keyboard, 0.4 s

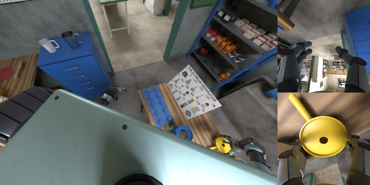R 685 855 -40, 10 99 -2, 29 -1 96, 114, tips 0 -66 146, 12 65 147, -12 65 147. L -177 767 432, 7 80 60, -99 0 12, 63, tips 0 41 146, 12 -39 147, -12 -39 147. Base. Camera 903, 0 89 45, 100 0 0

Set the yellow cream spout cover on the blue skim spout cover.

R> a37 r39 w25 e10 x15 thumb 0 2 0 index 0 -4 0 middle 0 -4 0
